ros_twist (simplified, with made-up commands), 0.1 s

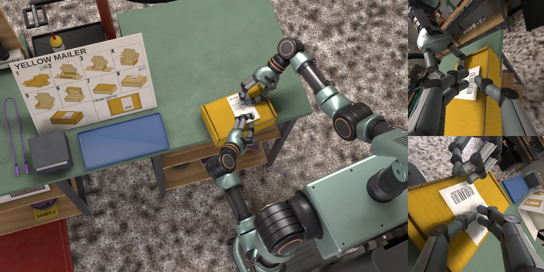R 539 46 924, -23 72 -65, 52 66 54, 1, tips 0 -8 143, 12 10 147, -12 10 147. L 453 72 932, 50 -73 -46, -74 -9 -67, 8, tips 0 5 145, 12 -20 146, -12 -20 147. Base. Camera -37 529 2583, 29 -17 -94, -41 -91 4

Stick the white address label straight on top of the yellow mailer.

right_twist: {linear: {x: 0.000, y: 0.000, z: 0.000}, angular: {x: 0.00, y: 0.00, z: 0.00}}
right_gripper: {position: 0.036}
right_thumb: {thumb_x: 0.000, thumb_y: 0.000, thumb_z: 0.000}
right_index: {index_x: 0.000, index_y: 0.000, index_z: 0.000}
right_middle: {middle_x: 0.000, middle_y: 0.000, middle_z: 0.000}
left_twist: {linear: {x: 0.006, y: 0.001, z: -0.006}, angular: {x: 0.00, y: 0.00, z: 0.00}}
left_gripper: {position: 0.009}
left_thumb: {thumb_x: 0.000, thumb_y: 0.000, thumb_z: 0.000}
left_index: {index_x: 0.000, index_y: 0.000, index_z: 0.000}
left_middle: {middle_x: 0.000, middle_y: 0.000, middle_z: 0.000}
cmd_vel: {linear: {x: 0.000, y: 0.000}, angular: {z: 0.00}}
